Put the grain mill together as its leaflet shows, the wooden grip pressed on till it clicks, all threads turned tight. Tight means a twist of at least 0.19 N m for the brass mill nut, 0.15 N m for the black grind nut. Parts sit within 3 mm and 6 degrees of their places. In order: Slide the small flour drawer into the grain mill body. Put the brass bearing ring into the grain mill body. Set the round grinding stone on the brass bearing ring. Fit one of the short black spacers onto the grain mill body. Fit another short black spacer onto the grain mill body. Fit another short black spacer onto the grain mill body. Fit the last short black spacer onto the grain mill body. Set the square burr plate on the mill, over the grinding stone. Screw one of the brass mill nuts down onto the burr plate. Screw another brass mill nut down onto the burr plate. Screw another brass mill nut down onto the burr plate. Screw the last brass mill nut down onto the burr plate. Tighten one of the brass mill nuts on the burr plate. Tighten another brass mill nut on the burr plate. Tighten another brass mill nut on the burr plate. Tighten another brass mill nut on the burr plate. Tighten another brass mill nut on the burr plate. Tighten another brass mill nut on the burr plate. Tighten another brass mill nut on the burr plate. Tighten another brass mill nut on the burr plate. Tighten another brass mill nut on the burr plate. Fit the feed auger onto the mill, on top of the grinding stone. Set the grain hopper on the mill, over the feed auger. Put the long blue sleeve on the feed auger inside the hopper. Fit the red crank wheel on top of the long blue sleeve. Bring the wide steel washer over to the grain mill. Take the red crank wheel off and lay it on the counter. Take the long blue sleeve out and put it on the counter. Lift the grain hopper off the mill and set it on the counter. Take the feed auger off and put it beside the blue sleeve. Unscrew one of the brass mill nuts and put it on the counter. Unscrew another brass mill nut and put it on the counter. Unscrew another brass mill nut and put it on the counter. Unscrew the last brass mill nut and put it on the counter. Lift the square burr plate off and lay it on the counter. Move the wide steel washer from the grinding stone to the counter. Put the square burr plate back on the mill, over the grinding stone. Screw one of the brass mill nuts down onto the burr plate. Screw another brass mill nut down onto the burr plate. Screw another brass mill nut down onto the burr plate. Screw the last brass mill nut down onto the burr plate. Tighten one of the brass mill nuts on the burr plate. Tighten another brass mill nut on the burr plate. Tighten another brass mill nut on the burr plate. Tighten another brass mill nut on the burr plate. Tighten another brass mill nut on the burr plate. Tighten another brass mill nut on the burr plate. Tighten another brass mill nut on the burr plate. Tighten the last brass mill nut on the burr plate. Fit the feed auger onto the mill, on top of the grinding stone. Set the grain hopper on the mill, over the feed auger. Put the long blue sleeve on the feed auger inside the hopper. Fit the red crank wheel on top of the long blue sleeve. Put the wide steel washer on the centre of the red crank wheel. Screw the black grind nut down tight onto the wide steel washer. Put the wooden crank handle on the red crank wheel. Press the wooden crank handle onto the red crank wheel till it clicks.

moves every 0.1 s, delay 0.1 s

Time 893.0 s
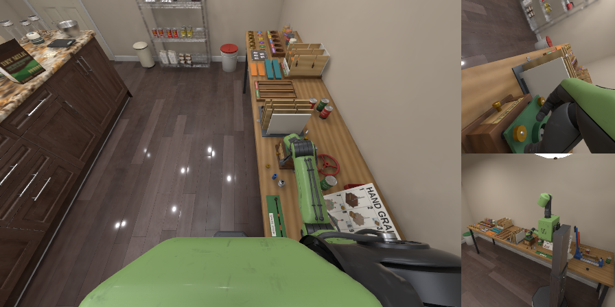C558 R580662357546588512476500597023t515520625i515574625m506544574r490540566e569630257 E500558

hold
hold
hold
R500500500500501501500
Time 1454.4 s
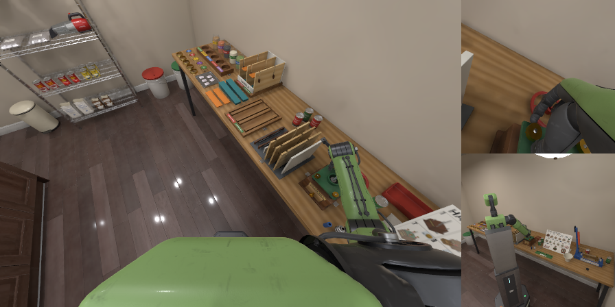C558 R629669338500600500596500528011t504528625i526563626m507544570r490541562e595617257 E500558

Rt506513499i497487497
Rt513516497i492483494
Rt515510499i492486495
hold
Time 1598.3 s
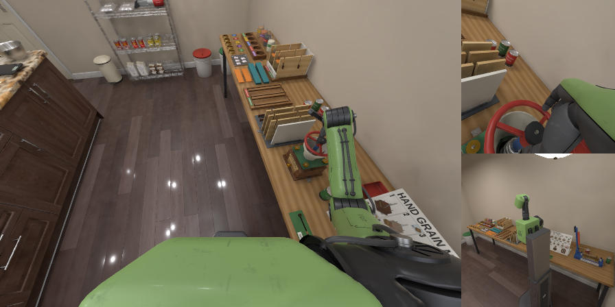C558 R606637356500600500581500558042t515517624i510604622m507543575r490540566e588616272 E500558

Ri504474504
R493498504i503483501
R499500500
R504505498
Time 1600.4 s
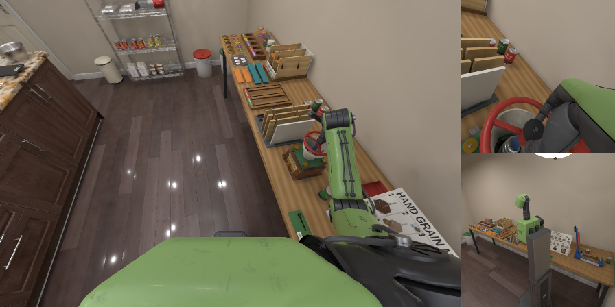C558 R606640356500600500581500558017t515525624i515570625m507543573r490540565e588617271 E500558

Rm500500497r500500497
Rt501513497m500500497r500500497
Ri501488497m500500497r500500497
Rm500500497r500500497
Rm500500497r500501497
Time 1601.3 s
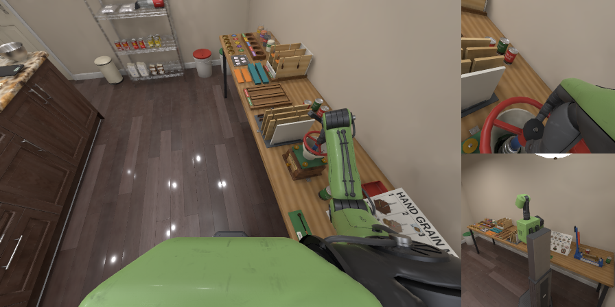C558 R606640356500600500581500558016t515526624i515569625m507543565r490542557e588617271 E500558

hold
hold
Rm500502499r500501499
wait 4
Rt501510498i501490498m500500501r500500501
Rt500498500i500502500m500500502r500499502
Rt499495500i501505500m500500503
Rt494496500i506504500r500499502
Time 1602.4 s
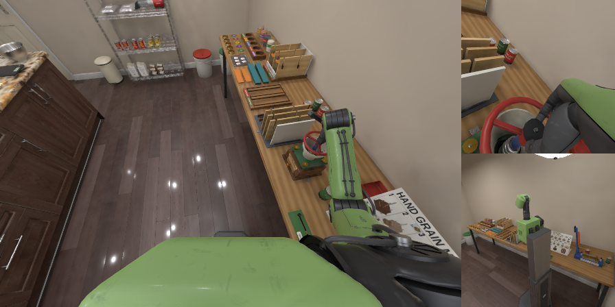C558 R606640356500600500581500558018t515525624i515570625m507545563r490543556e588617271 E500558

Rt487501500i513499500m500500502r500500502
Rt483507500i516493500m500499502r500500502
Rt485509500i513491500
Rt495510500i505491499r500500501
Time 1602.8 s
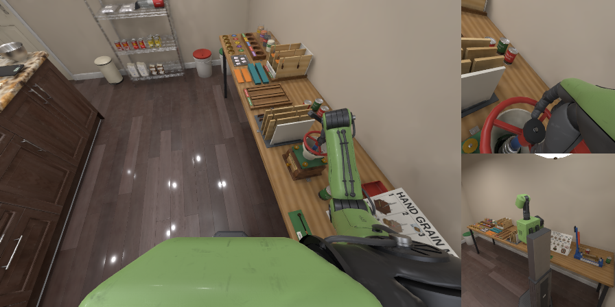C558 R606640356500600500581500558019t502524625i528571625m507545566r490542559e588617271 E500558

Rt505512500i497489498m500500501r500500501
Rt511515499i492486497
Rt513509500i493489497m500500501
Ri493490497r500500501
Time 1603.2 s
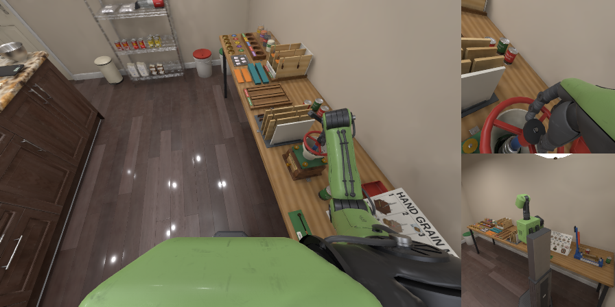C558 R606640356500600500581500558004t498534625i532562625m507544568r490542560e588617271 E500558

Rt513507499i493491496m500500501
Rt514507498i492491496
Rt515507498i491491496
R500499499t517508497i490491496
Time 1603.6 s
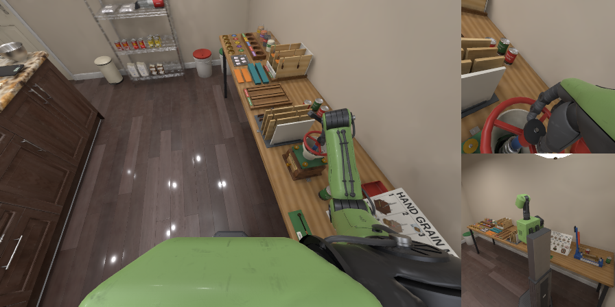C558 R606640356500600500581500558005t499533624i529563625m507544569r490542561e587617271 E500558

R500499498500501500500t519509498i491490496
Rt520510498i492489496
Rt519510498i496487497
Rt513495501i496502500
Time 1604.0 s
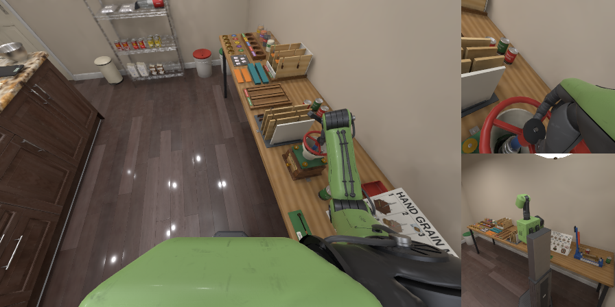C558 R606640356500600500581500558010t504531623i517568625m507544569r490542561e587617271 E500558

Rt512492501i497504500
Rt512491502i498505500
Rt502496501i502503500
Rt490499500i510500500
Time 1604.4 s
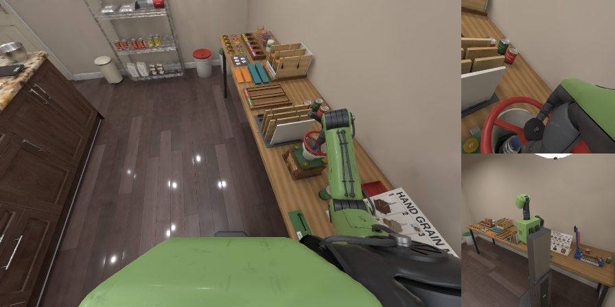C558 R606640356500600500581500558020t516523624i514573625m507544569r490542561e588617271 E500558

Rt482505500i516495500
Rt482509500i517491500
Rt490510500i510491500
Rt501512500i500489499
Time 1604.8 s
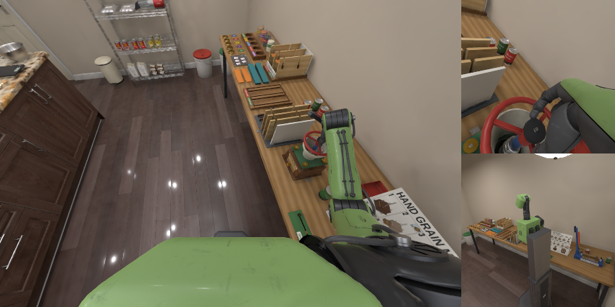C558 R606640356500600500581500558017t499525625i530569625m507544569r490542561e587617271 E500558

Rt509514499i493487497
Rt511514499i492487496
Rt512508500i493490497
Rt512507499i493490496
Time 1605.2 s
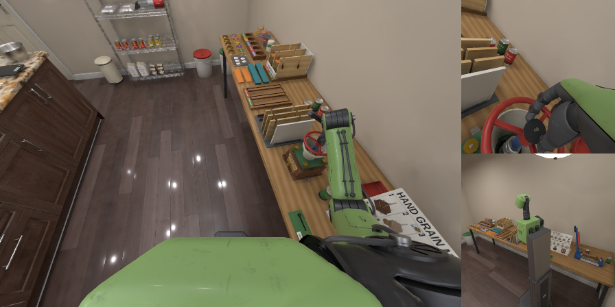C558 R606640356500600500581500558004t498534625i532562625m507544569r490542561e588617271 E500558

Rt513507499i492491496
Rt514507498i491491496
Rt517508498i491491496
Rt518508497i491490496
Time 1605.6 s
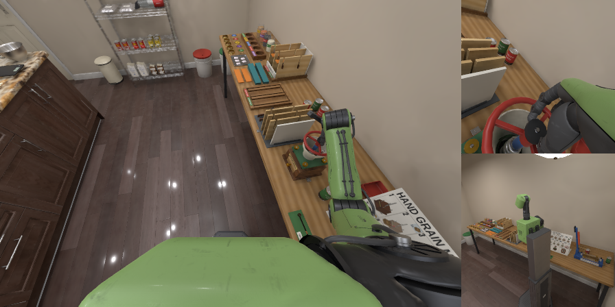C558 R606640356500600500581500558006t498533623i528564625m507544569r490542561e587617271 E500558

Rt520509498i492489496
Rt521510498i493488496
hold
Rt512506499i499491498
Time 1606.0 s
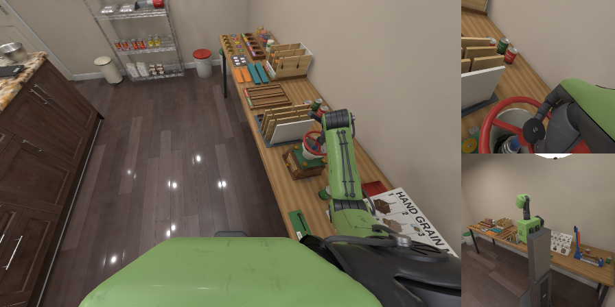C558 R606640356500600500581500559011t504530623i517568625m507544569r490542561e587617271 E500558

Rt511497501i498500500
R497498501t512492501i498506500
R497498501
R500499500t504496501
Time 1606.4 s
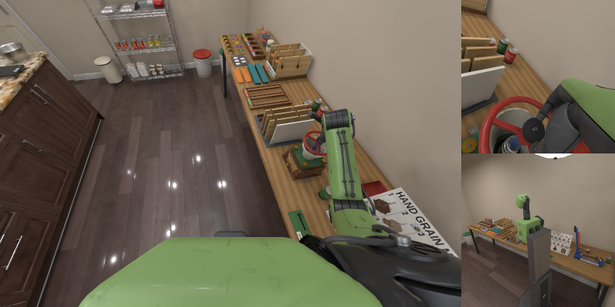C558 R606640356500600500581500558020t515524624i514572625m507544569r490542561e587617271 E500558

hold
Rt499499500i501500500
Rt500501500i500499500
Rt499500500m500499503r500499502
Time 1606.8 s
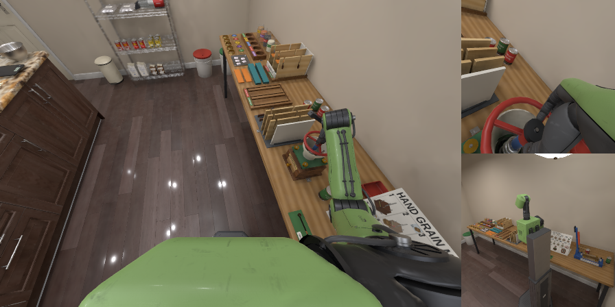C558 R606640356500600500581500558023t516521625i515574625m507544569r490542561e587617271 E500558

Rt499499500i500500501m500499505r500499504
Rr500499504
Rt500494500i501505500r500499503
R500499500t500495500
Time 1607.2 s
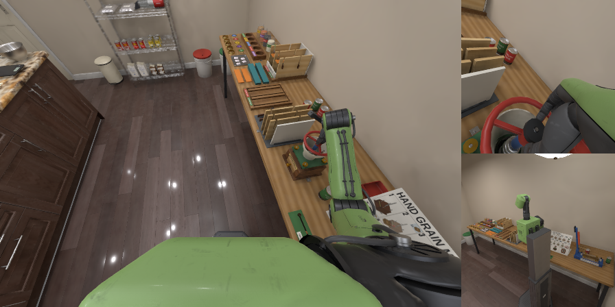C558 R606640356500600500582500558023t515520625i515574626m507543573r490541564e588617271 E500558

R499498500
R499497500
R499491501500501500500
R499478502500502500500
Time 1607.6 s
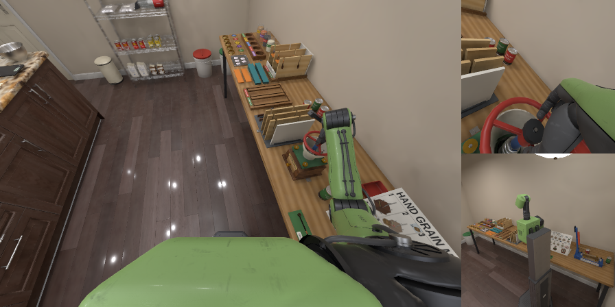C558 R606639356500600500582500558030t515516625i515578625m507543574r490540566e588617271 E500558

R495467507501501501500
R488461517502497501500
R481459525503493502500
R477459529504491502500
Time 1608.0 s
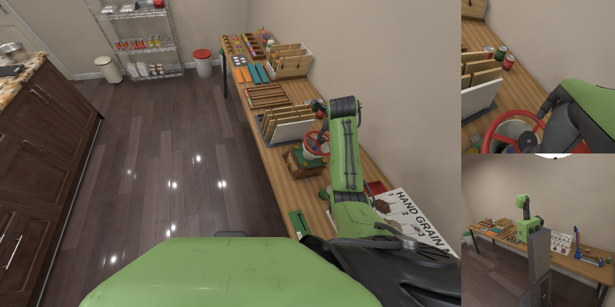C558 R602625361499600502581500559030t515515625i515578625m507543574r490540566e585612282 E500558

R476460529504490502500
R476459527504489501500
R477457525505489500500
R476456523505489500500
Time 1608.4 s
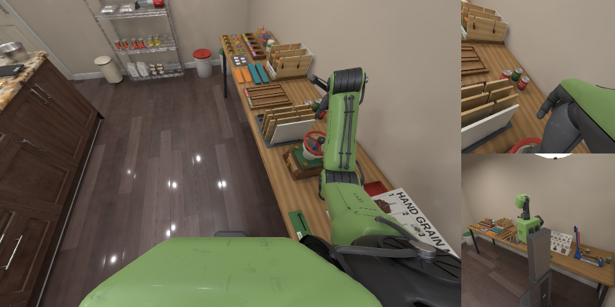C558 R592607372496600508571498570030t515515625i515578625m507543574r490540566e579605294 E500558

R475455521505489500500
R475454519505489499500
R476454517505489499500
R476453515505489498500
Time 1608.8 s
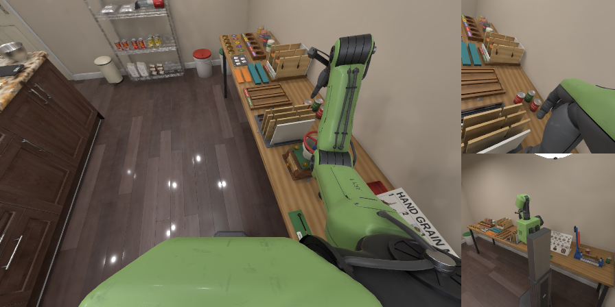C558 R584591380495599513560493579030t515515625i515578625m507543574r490540566e573598303 E500558

R476453513506489498500
R476452510506489497500
R476451508506489497500
R476451506506489497500
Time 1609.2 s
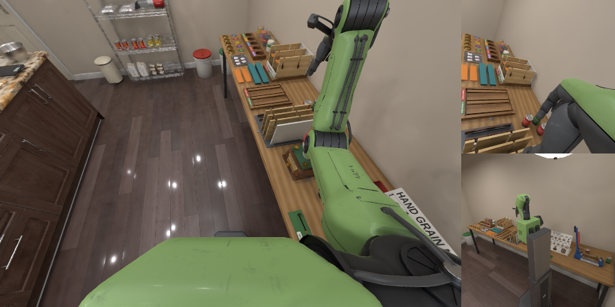C558 R574571386495598520546484587030t515515625i515578625m507543574r490540566e567587312 E500558

R476451505506489496500
R476450502506489496500
R476450500506490496500
R476450498506490495500
